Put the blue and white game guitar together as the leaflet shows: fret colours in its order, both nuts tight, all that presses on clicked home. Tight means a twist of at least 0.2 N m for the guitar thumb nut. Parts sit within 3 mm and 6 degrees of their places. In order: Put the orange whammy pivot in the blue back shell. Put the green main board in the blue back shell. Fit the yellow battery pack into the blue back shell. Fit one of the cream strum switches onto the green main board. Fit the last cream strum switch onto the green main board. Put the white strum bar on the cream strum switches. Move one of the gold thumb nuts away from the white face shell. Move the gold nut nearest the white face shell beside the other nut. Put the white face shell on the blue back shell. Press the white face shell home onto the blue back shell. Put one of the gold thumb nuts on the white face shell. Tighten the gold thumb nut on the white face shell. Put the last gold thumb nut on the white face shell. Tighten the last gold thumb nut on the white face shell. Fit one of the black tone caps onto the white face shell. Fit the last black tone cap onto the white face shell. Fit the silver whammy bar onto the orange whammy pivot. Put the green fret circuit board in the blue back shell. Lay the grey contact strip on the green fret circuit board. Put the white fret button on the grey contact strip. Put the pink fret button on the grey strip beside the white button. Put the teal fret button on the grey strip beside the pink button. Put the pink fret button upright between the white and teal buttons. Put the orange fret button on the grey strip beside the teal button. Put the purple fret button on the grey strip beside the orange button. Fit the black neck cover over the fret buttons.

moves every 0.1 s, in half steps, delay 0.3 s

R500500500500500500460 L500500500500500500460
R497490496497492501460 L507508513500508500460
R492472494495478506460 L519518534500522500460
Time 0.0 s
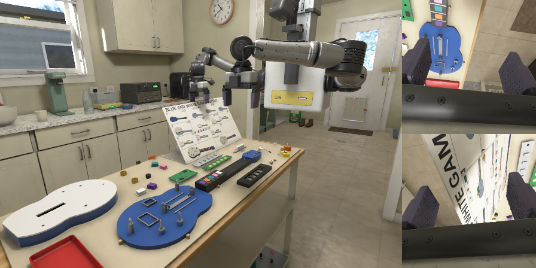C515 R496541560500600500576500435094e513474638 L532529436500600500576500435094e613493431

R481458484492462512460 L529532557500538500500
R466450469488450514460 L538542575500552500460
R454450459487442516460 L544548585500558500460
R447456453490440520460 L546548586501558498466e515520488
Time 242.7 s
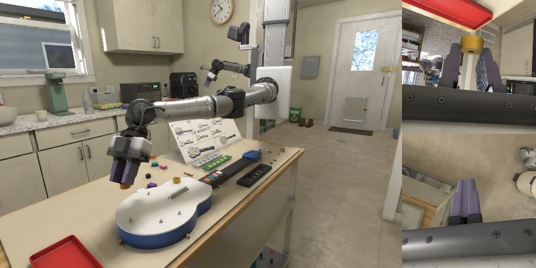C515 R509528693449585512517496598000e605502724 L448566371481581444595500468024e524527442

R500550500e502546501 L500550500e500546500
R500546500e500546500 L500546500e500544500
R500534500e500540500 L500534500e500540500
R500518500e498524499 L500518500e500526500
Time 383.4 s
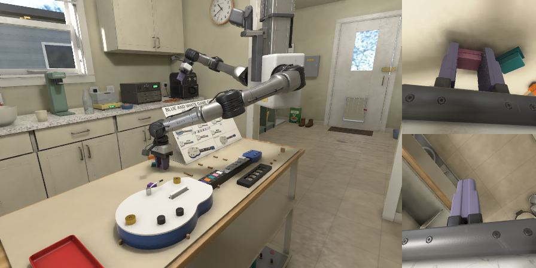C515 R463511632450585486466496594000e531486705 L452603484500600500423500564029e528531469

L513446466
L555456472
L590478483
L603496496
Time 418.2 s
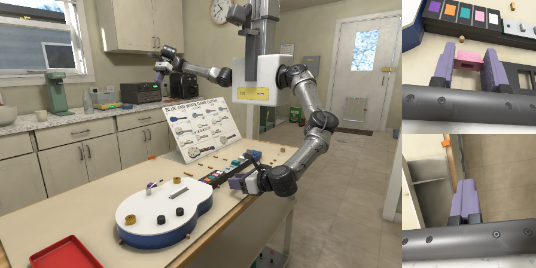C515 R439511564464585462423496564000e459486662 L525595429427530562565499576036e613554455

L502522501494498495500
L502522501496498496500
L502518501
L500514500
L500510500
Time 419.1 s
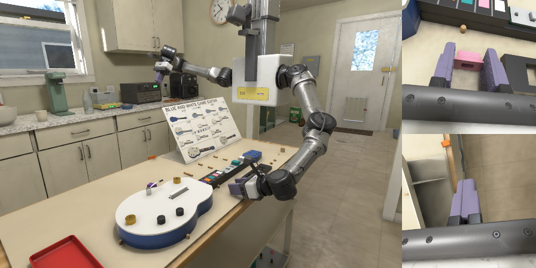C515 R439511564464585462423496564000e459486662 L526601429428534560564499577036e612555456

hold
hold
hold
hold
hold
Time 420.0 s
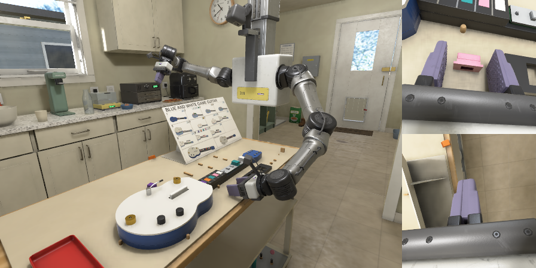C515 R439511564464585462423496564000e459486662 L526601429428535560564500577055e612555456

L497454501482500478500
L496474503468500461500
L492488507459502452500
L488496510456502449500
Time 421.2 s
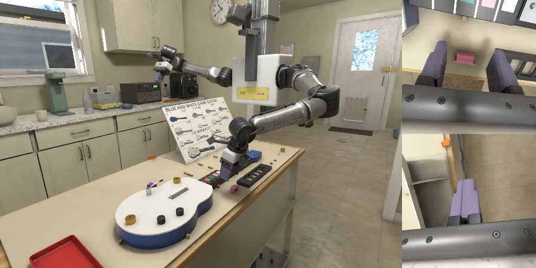C515 R439511564464585462423496564000e459486662 L521591433489599509564500576055e601525447

L495496506480500474500
hold
L500500500499500497500
hold
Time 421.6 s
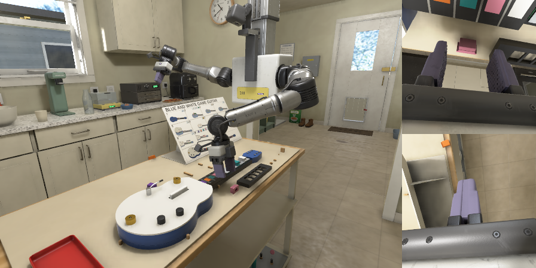C515 R439511564464585462423496564000e459486662 L519591435521596481565501576055e586520451

hold
L504512497
L509524491500498500500
L515538488
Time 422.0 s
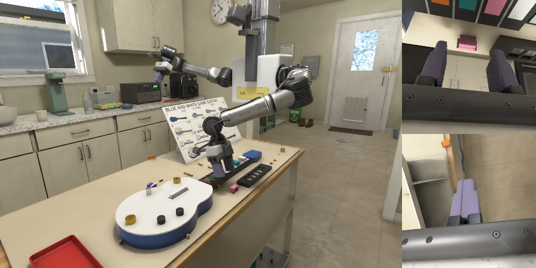C515 R439511564464585462423496564000e459486662 L519590435524595480565500576055e585520452

L518546487500498500500
L515544488500498500500
L511536492
L505524494
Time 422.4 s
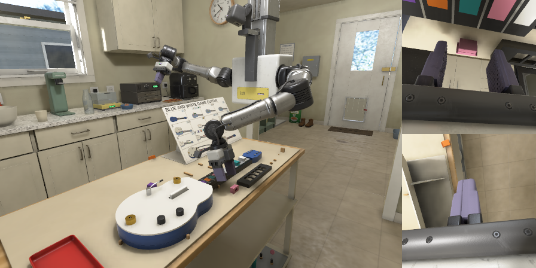C515 R439511564464585462423496564000e459486662 L522598432524595480564500577055e586524452

L504514497
L501506498
hold
hold
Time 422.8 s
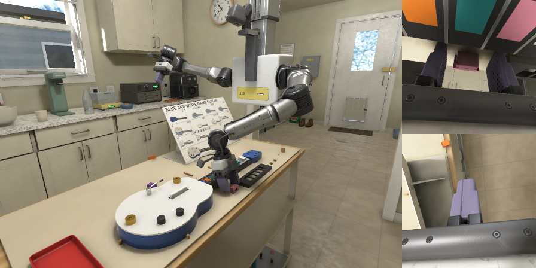C515 R439511564464585462423496564000e459486662 L524604431524595480564500577055e587528452

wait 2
L500500500500500500460
L500500500500500500460
L500500500500500500460
hold
L500500500500500500460
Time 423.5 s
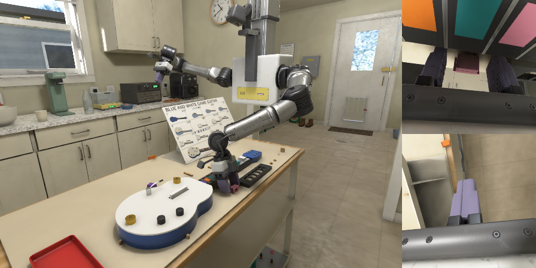C515 R439511564464585462423496564000e459486662 L524604431524595480564500577051e587528452

L500500500500500500462
hold
hold
L500498500
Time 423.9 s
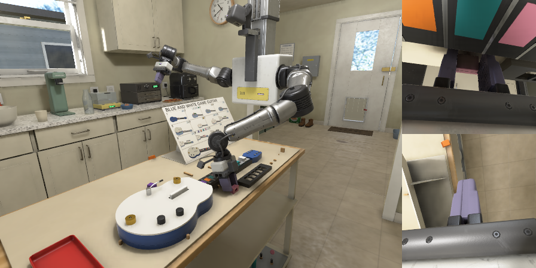C515 R439511564464585462423496564000e459486662 L524604431524595480564500577029e587528452

L500492500
L500484500503500504500
L497484501517500520500
L496486503533500537500e560498479
L501490503539500547500e576506478
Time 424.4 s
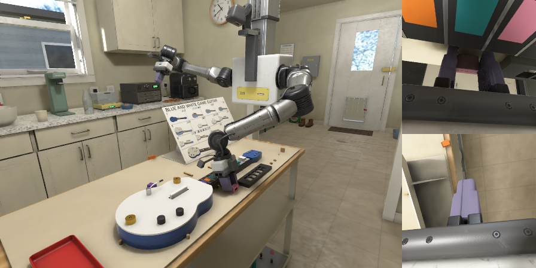C515 R439511565464585462423496564000e459486662 L523602431521596482564500577029e588527452

L502490501540500549500
L502492501543500549500
L503494499542502550500
L504494497542500550500
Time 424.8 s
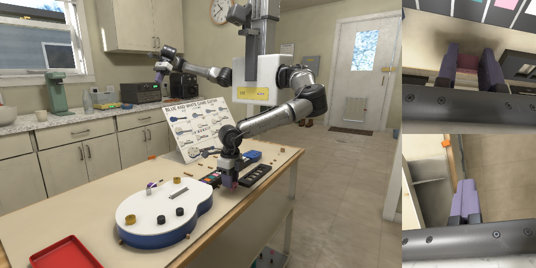C515 R439511564464585462423496564000e459486662 L523599431488599511564499577029e602529448

L504494496542500550500
L504494496542500550500
L504494496540500549500
L506492496540500549500
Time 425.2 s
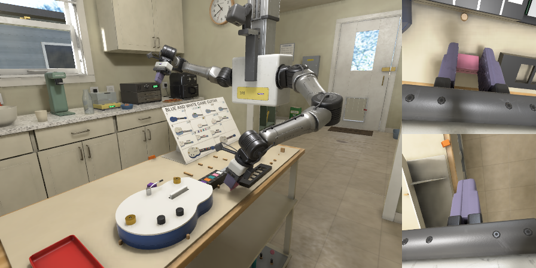C515 R439511564464585462423496564000e459486662 L524598431454579540565499576029e614538448

L507492495539500547500
L506494496532500539500e486538518
L504496497523500530500
L501498498512500515500
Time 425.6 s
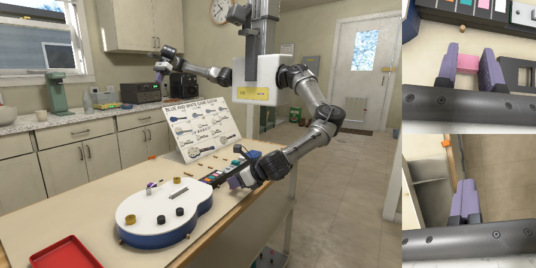C515 R439511564464585462423496564000e459486662 L526596429432544558565500576029e616550453

hold
hold
L500510500502500501500
L500518500
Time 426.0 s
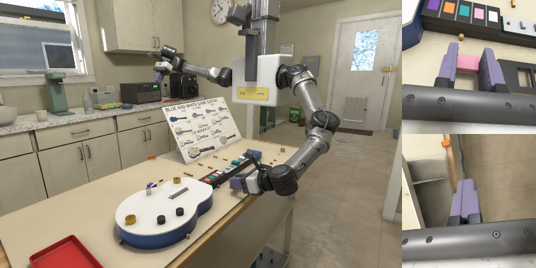C515 R439511565464585462423496564000e459486662 L526596429428532561565500576029e614553455

L499520502
L500516500
L501512498
L500508500
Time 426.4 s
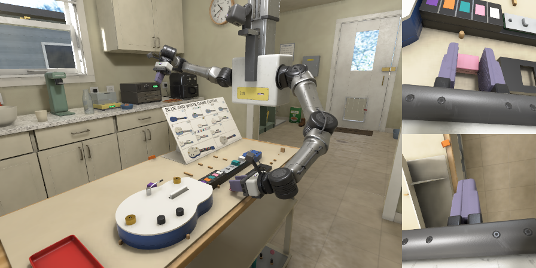C515 R439511565464585462423496564000e459486662 L526599429428531562565500576029e612555456

L499506502
hold
L500502500
hold
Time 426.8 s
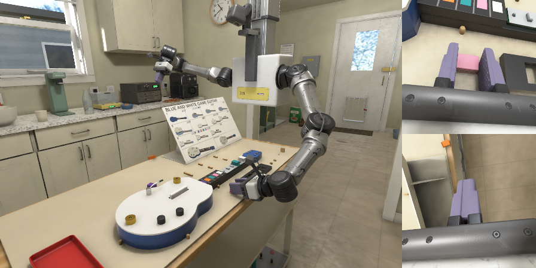C515 R439511564464585462423496564000e459486662 L526600429428531562565500576029e611556457

L500502500500500500517
hold
hold
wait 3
L500500500498500499500
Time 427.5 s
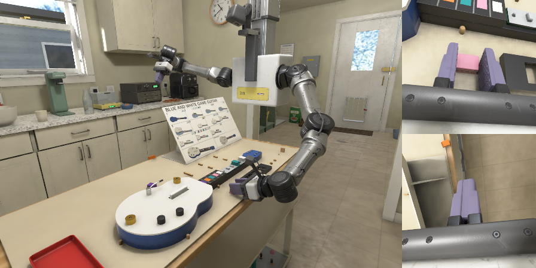C515 R439511564464585462423496564000e459486662 L526601429428531562565499576043e610556457

L500498500494500495500
L499498502488500487500
L497498501481500479500
L497498501478500473500
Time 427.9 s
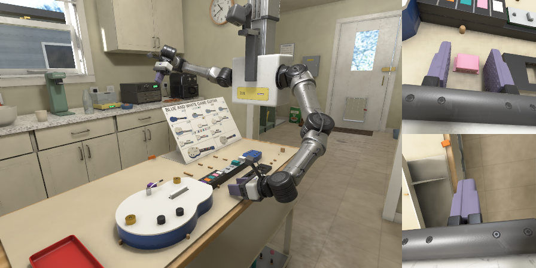C515 R439511564464585462423496564000e459486662 L526601429428532561565500576046e611555456

L497500501478500473500
L499502502478500473500
L499502502478502473500e502462483
L497502501478502473500
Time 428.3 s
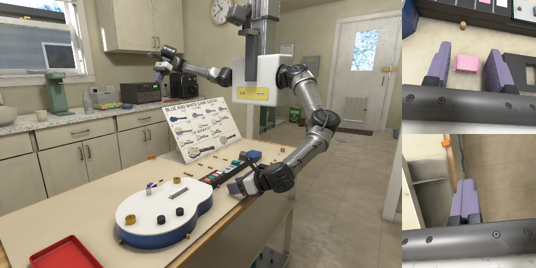C515 R439511564464585462423496564000e459486662 L525600430436555554565500576046e616550453

L497504501477500475500
L499506502479500476500
L499506502483500480500
L497504501488500485500
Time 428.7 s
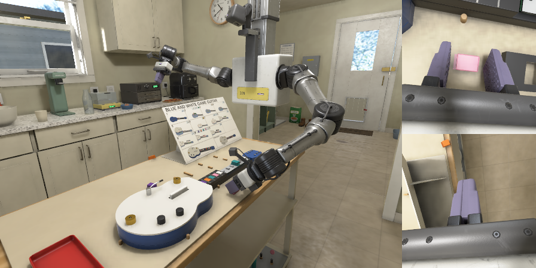C515 R439511564464585462423496564000e459486662 L525601430449575543565500576046e615542450

L499502502493500492500
hold
hold
hold
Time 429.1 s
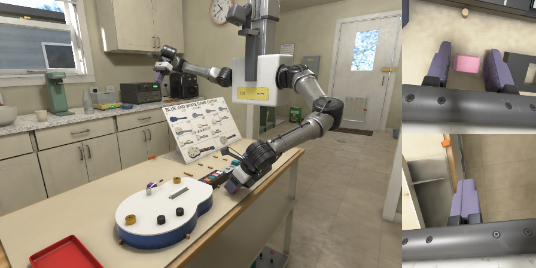C515 R439511564464585462423496564000e459486662 L525602430458584536565500576046e614539449

L500500500500500500460
L500500500500500500460
L500500500500500500460
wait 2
L500500500500500500461
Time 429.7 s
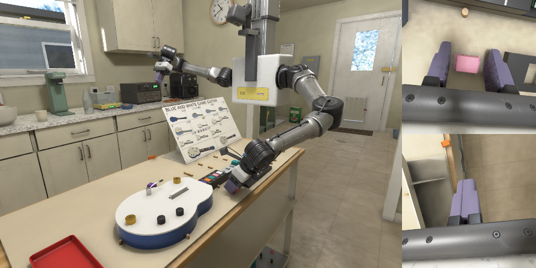C515 R439511564464585462423496564000e459486662 L525602430459584535565500576046e614539449

hold
hold
L500498500
L500490500500502500500
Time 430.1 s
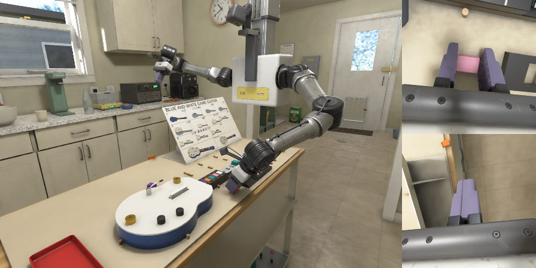C515 R439511564464585462423496564000e459486662 L525602430459584535565500576029e614539449

L501478503498506499500
L504458513491524495500
L511442528486546493500
L518446549484560492500e499458488
L523460570487564491500e500464491
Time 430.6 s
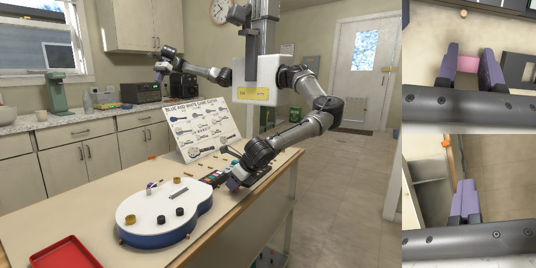C515 R439511564464585462423496564000e459486662 L525599431461585536568501573029e614536448

L526474585491566491500e498476495
L527484588495568493500
L526488590499570493500
L526490590502568492500
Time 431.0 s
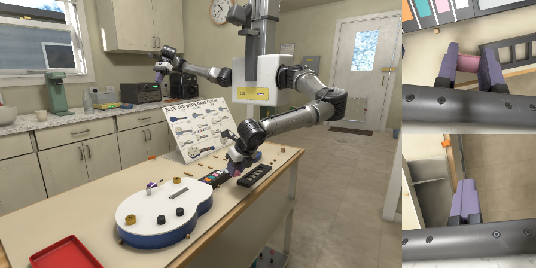C515 R439511564464585462423496564000e459486662 L530588446485591539595502530029e614529446

L526492590506568492500
L526496590513568493500
L526508587517566493500e465508507
L525522580519562494500
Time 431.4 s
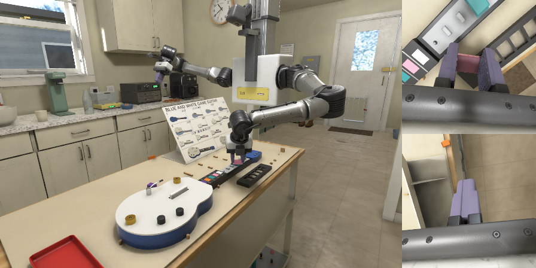C515 R439511564464585462423496564000e459486662 L535586462507591540599498486029e611528446

L516526553515546496500
L509524527511528496500
L504512511505512498500
L501504503
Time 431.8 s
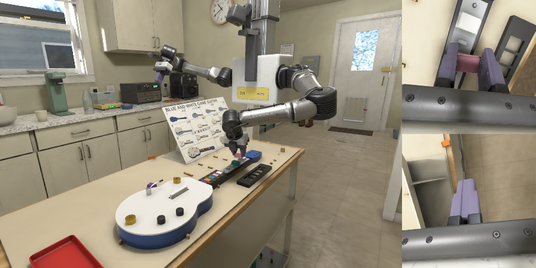C515 R439511564464585462423496564000e459486662 L540588480531586541581499442029e604531448

L500500500500500500500
hold
L500500500
L500506500
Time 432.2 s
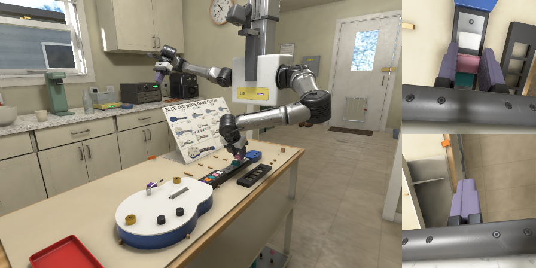C515 R439511564464585462423496564000e459486662 L541591482536584541576500435029e603533448

L500510500
L499512502
L499514502
L500514500
L500512500
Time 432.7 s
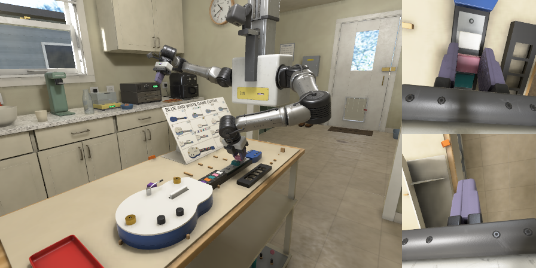C515 R439511564464585462423496564000e459486662 L541593482536584542576500435029e603534449

L500510500
L498508499
hold
hold
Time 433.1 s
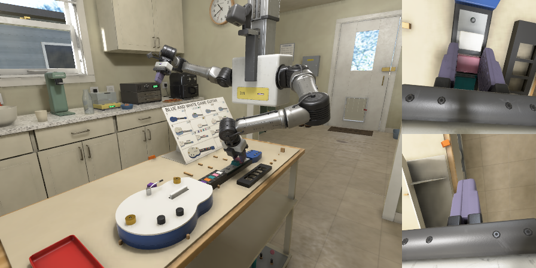C515 R439511564464585462423496564000e459486662 L541595482536584541576500435029e602535449

hold
L502502501500500500521
hold
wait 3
L500500500
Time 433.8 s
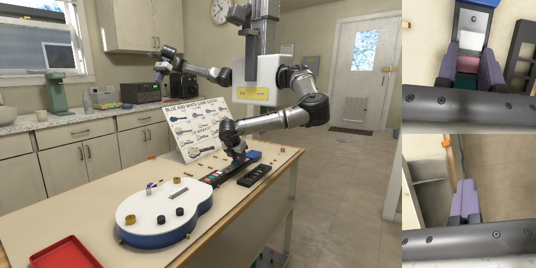C515 R439511564464585462423496564000e459486662 L541596482535584542576500435032e602535449

hold
hold
L500494500
L500486500
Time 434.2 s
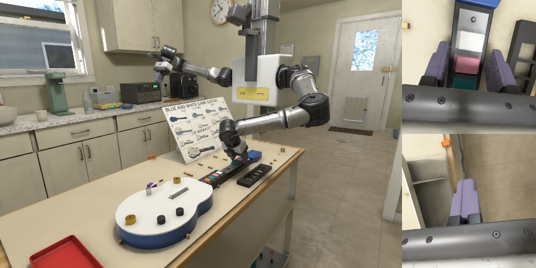C515 R439511564464585462423496564000e459486662 L541596482536584542576500435050e602535449

L502468496498494499500
L502446492495486497500
L507434477493476496500
L517432453492466494500e540452482
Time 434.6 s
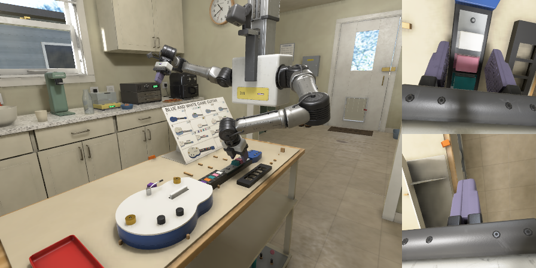C515 R439511565464585462423496564000e459486662 L541592482535584542577500436050e603534449

L525442432490462493500e553458484
L529454421490460493500e551464488
L532468415493460492500e549472491
L534474412493462492500
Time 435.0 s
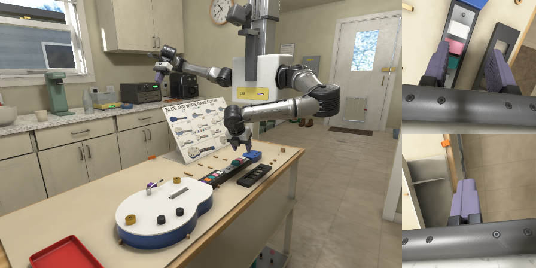C515 R439511564464585462423496564000e459486662 L544578472528586543590493456050e612525445

L534476412493462492500
L534476412496460491500
L534476412496460491500
L534476412496462491500
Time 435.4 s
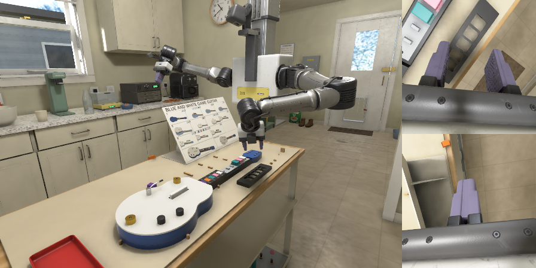C515 R439511564464585462423496564000e459486662 L552571451519587546598484489050e622520444

L534476412496462491500
L534476412498462490500
L532476411498460490500
L532476411498460490500e496484500
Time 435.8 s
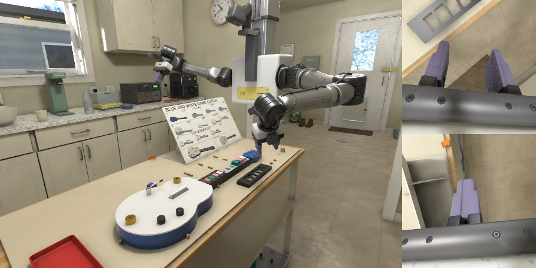C515 R439511564464585462423496564000e459486662 L559566434512587548596479515050e628517444

L533478413501462489500e483482498
L531480417501466489500
L524482434500472491500
L515486456500480496500
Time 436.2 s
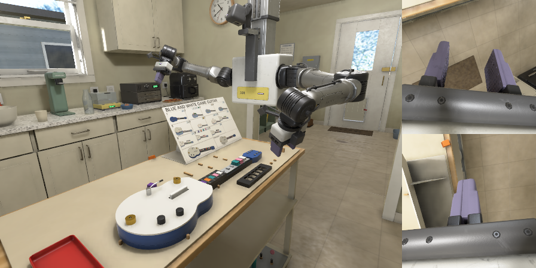C515 R439511564464585462423496564000e459485662 L566561414503586551586472543050e627514443

L506496479499490497500
L502500492
hold
hold
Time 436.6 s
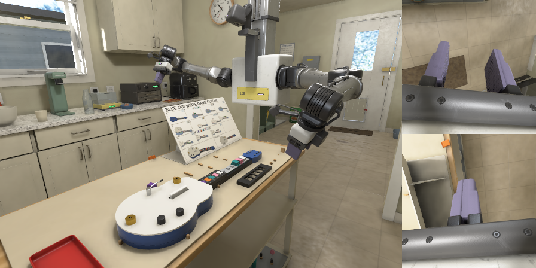C515 R439511564464585462423496564000e459486662 L570558404499586552576468556050e622513443

B500500499
B500500495
B500499487
B500498478
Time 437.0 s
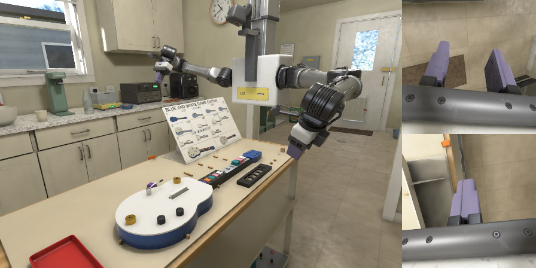C515 R439511565464585462423496564000e459486662 L570558403499586551577468556050e621513443

B501498468
B501497459
B500496451
B501495445
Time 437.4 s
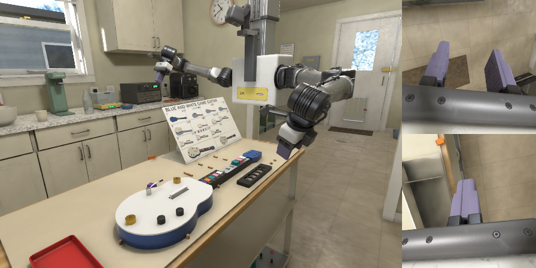C515 R437511574462585465427496568000e464486671 L558558405502586551580468551050e612513442

B501495438
B501495432
B502495427
B503494424
